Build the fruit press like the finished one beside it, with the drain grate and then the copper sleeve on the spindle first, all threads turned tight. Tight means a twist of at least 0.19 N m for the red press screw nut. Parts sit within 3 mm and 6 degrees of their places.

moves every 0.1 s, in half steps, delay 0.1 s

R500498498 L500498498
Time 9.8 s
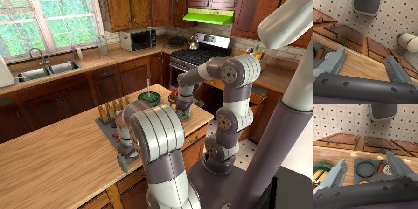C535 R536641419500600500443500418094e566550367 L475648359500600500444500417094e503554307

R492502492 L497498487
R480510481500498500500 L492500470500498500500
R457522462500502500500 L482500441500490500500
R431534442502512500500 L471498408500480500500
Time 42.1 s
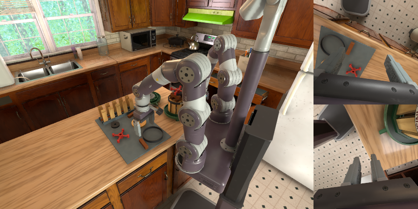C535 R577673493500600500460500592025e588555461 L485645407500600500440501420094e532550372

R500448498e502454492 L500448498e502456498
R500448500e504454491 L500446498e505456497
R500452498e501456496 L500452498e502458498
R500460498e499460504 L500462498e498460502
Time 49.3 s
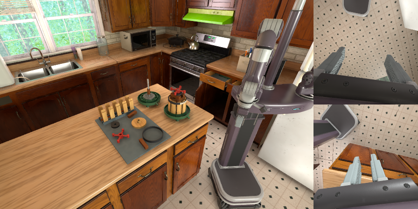C535 R617657426500600501455500411025e635539455 L743629411499600500600501505094e740533470

B465513578
B465513581
B465513580
B465513579
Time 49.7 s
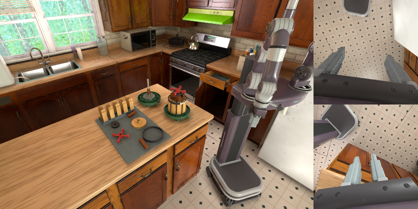C535 R637657426500600501477500403025e648539457 L763629439499600500596501527094e747533495

B467513575
B469512570
B472510563
B476509554
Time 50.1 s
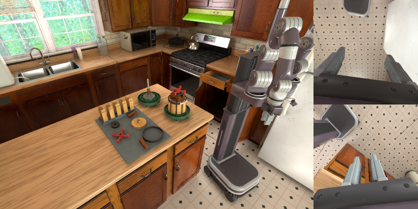C535 R657657430499600500499500400025e660539463 L776629471499600499588501548094e748533522

B481508544
B485506534
B490504523
B496502511
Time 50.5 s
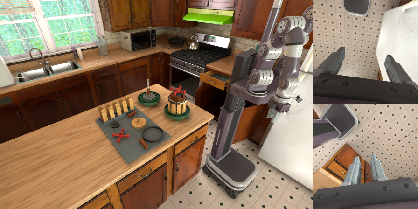C535 R667657435500600500512500401025e666539468 L780629492500600499580501559094e745533538

B498501503
B495500499
B490500499
B485500500
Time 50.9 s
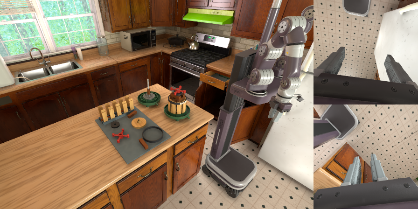C535 R669657435499600500514501401025e667539469 L780629494499600500579501561094e744533541

B481501500
B476501500
B472501500
B468500500
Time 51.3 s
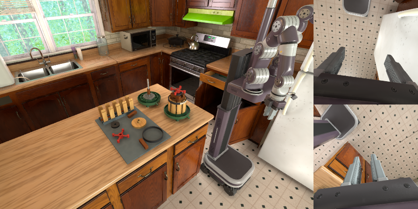C535 R664657442500600500514500401025e662539476 L775629501500600500579501561094e740533548

B464501500
B460501500
B456501500
L499498506 B452501500
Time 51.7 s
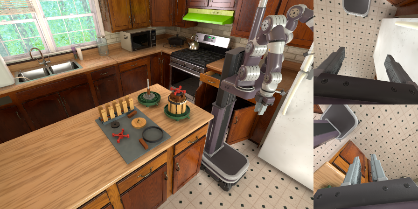C535 R655657454500600501514501401025e653539487 L767629513500600500579501561094e731533559

B448501501
B445501501
B442502500
B439502500
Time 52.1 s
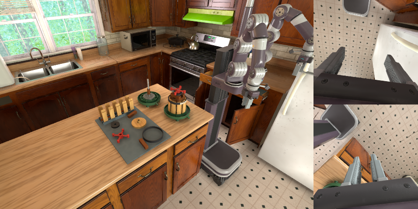C535 R643657471500600500514500401025e640539505 L754629530500600500579501561094e718533577

B436502500
B434501500
B431501500
B429502500
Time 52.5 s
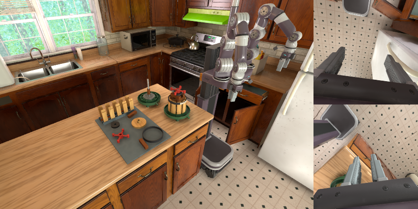C535 R627657493500600500514500401025e625539526 L739629552500600500579501561094e702533598

B427502500
B427502500
B425502501
B424502501
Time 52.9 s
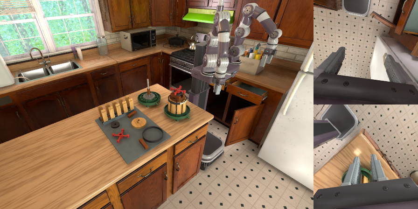C535 R608657518500600500514500401025e606539551 L720629577500600500579501561094e684533623

B423502500
B423502500
B423502500
B422502500
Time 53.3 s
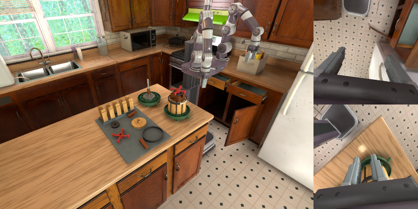C535 R589657544500600500514500401025e587539577 L701629603500600500579501561094e665533649

B423502500
B424501500
B424501500
B425502501
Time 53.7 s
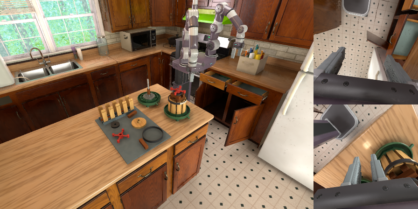C535 R570657570500600500514500401025e568539603 L681629629500600499579501561094e645533675

B428502501
B429502500
B431502500
B433502500
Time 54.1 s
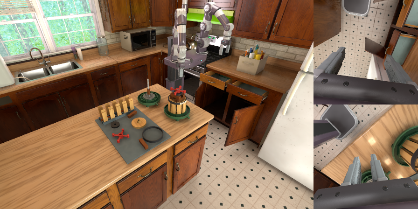C535 R551657595500600500515500401025e549539628 L663629655500600499579501561094e627533700

B435501500
B438501500
B441502500
B444502500
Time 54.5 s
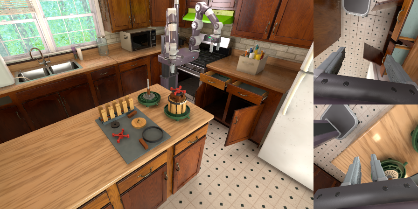C535 R535657617500600500515500401025e533539650 L646629677500600499579501561094e610533722

B447501500
B451501501
B455501501
B458501500
